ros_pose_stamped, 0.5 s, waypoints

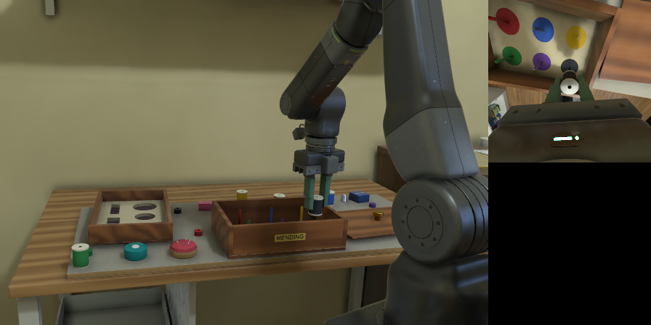R 443 -91 110, 0 0 -100, 0 -100 0, 31. Base. Camera -307 580 421, 82 -52 -22, -53 -85 4
pose: {position: {x: 0.4434, y: -0.0905, z: 0.1101}, orientation: {x: -1.000, y: 0.000, z: 0.000, w: 0.000}}
gripper: {position: 0.0308}
base: {forward: 0.0000, left: 0.0000, turn_left: 0.000}

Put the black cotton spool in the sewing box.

pose: {position: {x: 0.4431, y: -0.0900, z: 0.0730}, orientation: {x: -1.000, y: 0.000, z: 0.000, w: 0.000}}
gripper: {position: 0.0210}
base: {forward: 0.0001, left: 0.0001, turn_left: 0.000}
